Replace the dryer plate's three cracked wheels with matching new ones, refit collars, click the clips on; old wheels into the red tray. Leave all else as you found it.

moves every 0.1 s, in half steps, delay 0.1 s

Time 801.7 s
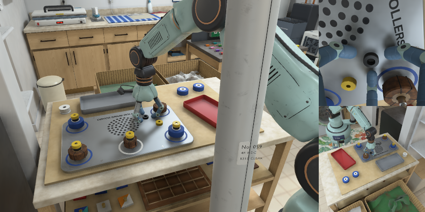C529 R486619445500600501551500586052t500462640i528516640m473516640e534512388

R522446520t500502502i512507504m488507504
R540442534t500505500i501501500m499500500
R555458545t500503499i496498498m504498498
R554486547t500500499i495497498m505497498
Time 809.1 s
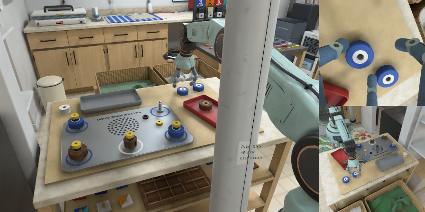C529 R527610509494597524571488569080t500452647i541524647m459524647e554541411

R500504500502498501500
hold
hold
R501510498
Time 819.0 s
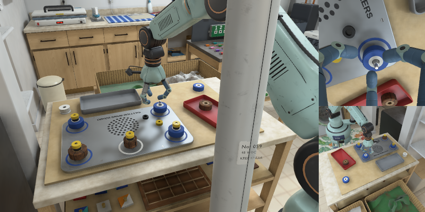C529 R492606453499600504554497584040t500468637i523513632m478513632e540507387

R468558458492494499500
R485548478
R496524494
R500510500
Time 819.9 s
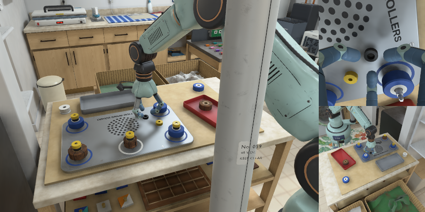C529 R486616446500600500551500586038t500473633i523514633m477513633e535511387

R502524501i495497500m505497500
R500524500t500503500i495497500m505498500
R500518500t500503500i495497500m505498500
R500510500500498500500t500503500i495497500m505497500
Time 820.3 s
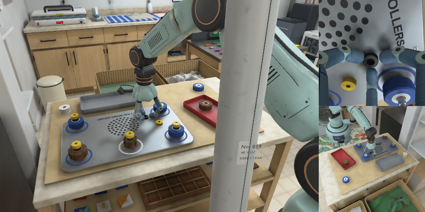C529 R486620446500600500551500586025t500479633i517510633m483510633e534513388

Rt500504500i495497500m505497500
Rt500500499i498499498m502499498
R501504498t500502497i495497496m504498496
Rt500504497i493496495m506496495
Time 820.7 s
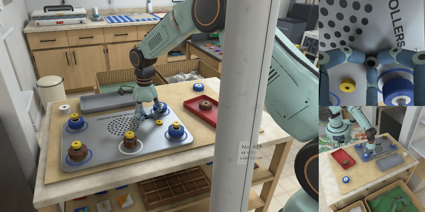C529 R486621446500600500551500586020t500480633i515509633m485509633e534514389

hold
Rt500504498
R500498500
R500486500
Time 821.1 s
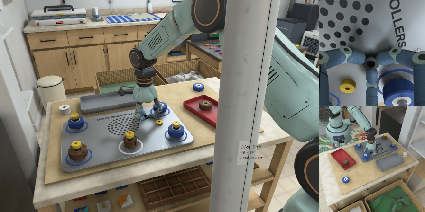C529 R486621446500600500551500586019t500481632i514508632m486508632e534514389

R501470503
R511452511
R524442521
R542440535
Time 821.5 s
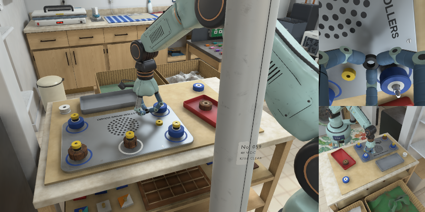C529 R488613447500600500551500586019t500481632i514508632m486508632e536511388

R555448545
R553472544
R542496535
R524510521
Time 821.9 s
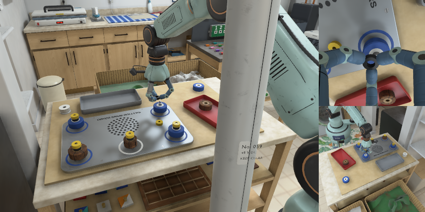C529 R499605456500600500551500586019t500481632i514508632m486508632e542508389

R508516506
R500512500
hold
hold
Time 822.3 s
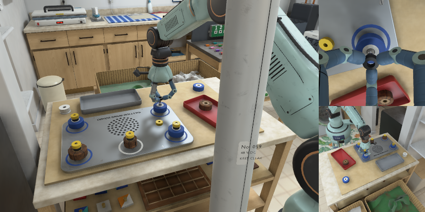C529 R501607458500600500551500586019t500481632i514508632m486508632e543509391

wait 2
R500504500
R500506500
R500508500
R498510499
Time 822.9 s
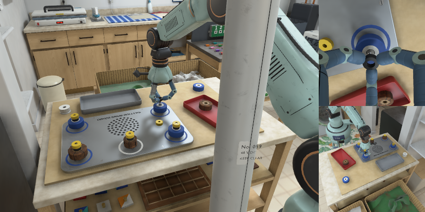C529 R501608458500600500551500586019t500481632i514508632m486508632e543510391

R500512500
R500512500
R500510500i494495496m506497497
R500510500
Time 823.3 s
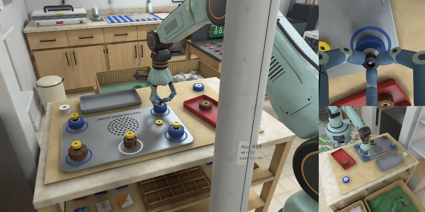C529 R500610458500600500551500586019t500481632i514508632m486508632e542511391

R500510500
R500512500
R500512500
R500508500
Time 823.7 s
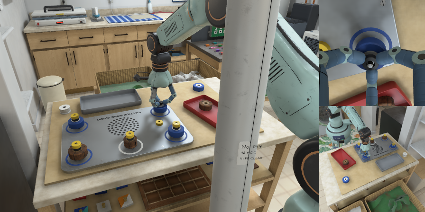C529 R501612458500600500551500586019t500480632i514507632m486508632e542512392

hold
hold
Rt500502499i497498498m503498498
R500500500t500500499i499500500m500499500
Rt500498500i502501500m498501500
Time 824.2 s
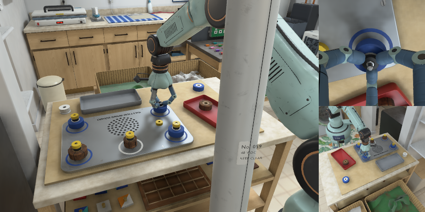C529 R501613458500600500551500586019t500480632i514507632m486508632e542512392

Rt500496500i504502500m496502500
Rt500491500i510506500m491506500
R500496500i510506500m491506500
R500476500t500497501i508505501
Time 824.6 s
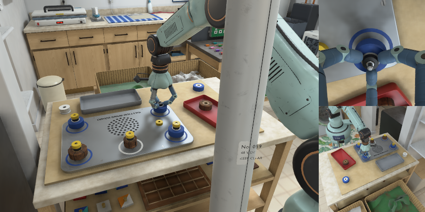C529 R501613458500600500551500586029t500475632i519510632m481510632e542512392

R500458496i503502501m497501501
R497466471i500501500
R496486444i499500500m501500500
R497508425m501500500
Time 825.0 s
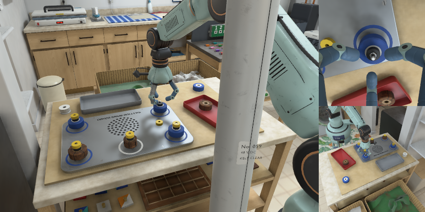C529 R500607455500600500551500586042t500472633i526514633m475514633e543507389

R498524419
R497532429
R500536444
R500530470
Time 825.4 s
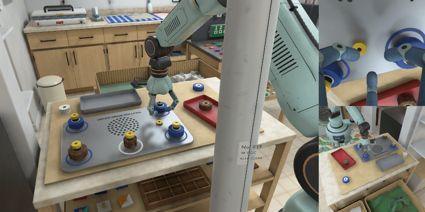C529 R500611439500600500551500586041t500472633i525514632m476514633e544500382

R499520491
R500512500
hold
hold
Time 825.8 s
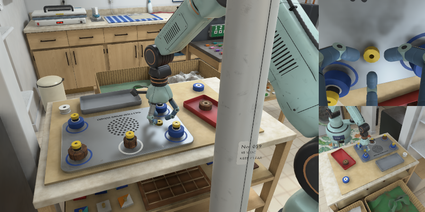C529 R500616435500600500551500586041t500472633i525514632m476514633e543500382

hold
R500512500t500505500i496498500m504497500
R502524501
R502524501t500505500i496498500m504497500
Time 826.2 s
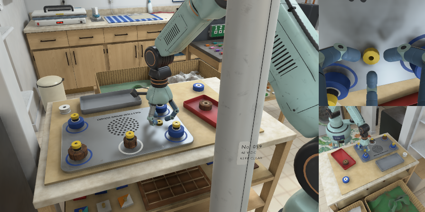C529 R500618435500600500551500586036t500474633i523513633m478513633e543501382

R500520500t500503500i496498500m505498500
Rt500503500i496498500m505498500
Rt500503500i496498500m505498500
Rt500504500i496498500m504497500
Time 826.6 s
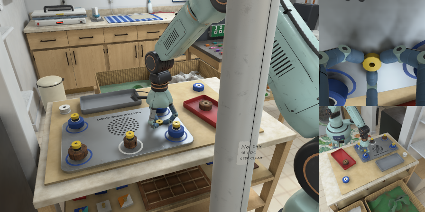C529 R500621435500600500551500586026t500479633i518511633m483510633e542503384

Rt500503497i494496496m506496496
R500502500t500513490i481489485m519489484
Rt500521483i472484472m528484471
Rt500524481i470483469m529484469
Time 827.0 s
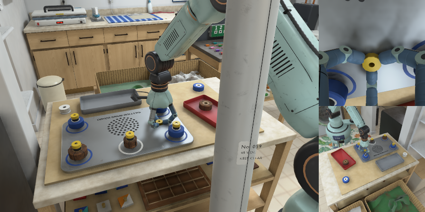C529 R500621435500600500551500586022t500480632i517510632m485509632e542503384

R500498500
R500486500m529483469
R500470504
R501454524t500523481
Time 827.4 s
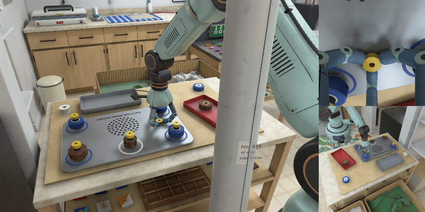C529 R500619435500600500551500586022t500481632i517510632m485509632e542502383

R501444548
R502440572
R501444583
R503470575
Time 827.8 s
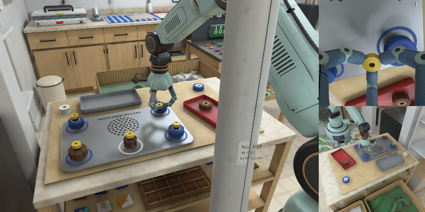C529 R500607447500600500551500586022t500481632i517510632m485509632e544502384

R502498557
R501512533
R500516511
R500510500
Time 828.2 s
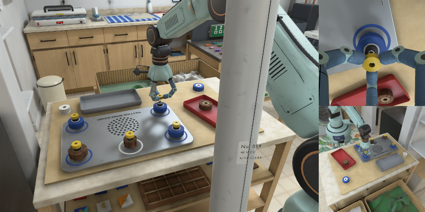C529 R500606458500600500551501586022t500481632i517510632m485509632e543509390

R500504500
hold
hold
R501504498
R502508496
